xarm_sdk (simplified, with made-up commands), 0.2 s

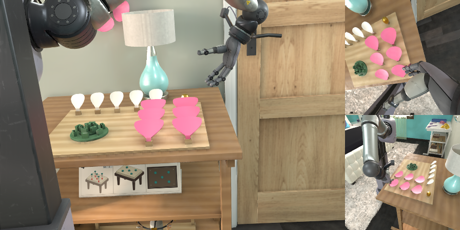R 305 -475 1018, -19 93 -32, 29 -26 -92, 81, tips 13 -10 103, 18 89 104, 3 90 105, -11 90 102. Base. Camera -649 -340 1237, 94 -3 -35, -6 -100 -7
arm.set_servo_cartesian([305.3, -474.7, 1018.3, -109.1, -12.7, 15.8])
arm.set_gripper_position(850)
arm.move_thumb(12.6, -10.4, 103.3)
arm.move_index(17.7, 89.0, 104.3)
arm.move_middle(3.3, 89.6, 105.3)
arm.move_ring(-10.5, 89.9, 102.2)
base.move(0.0, 0.0, 0.0)

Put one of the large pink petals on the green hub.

arm.set_servo_cartesian([307.5, -473.9, 988.4, -109.1, -13.0, 16.0])
arm.move_thumb(12.5, -10.3, 103.3)
arm.move_index(17.8, 89.0, 104.3)
arm.move_ring(-10.6, 89.9, 102.2)
